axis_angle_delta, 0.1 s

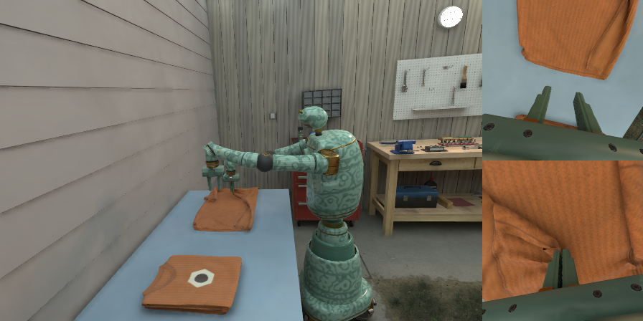R 665 -241 42, 1 -1 -100, 100 2 1, 3. L 660 244 245, 0 1 -100, -100 0 0, 38. Base. Camera 317 1478 723, 15 -96 -25, -99 -13 -7

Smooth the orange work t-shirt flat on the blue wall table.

right position: 0.2 0.0 -0.7; gripper: 0.1
left rotation: 0.27 -0.96 -0.05 0.1
base: 0.0 0.0 0.0
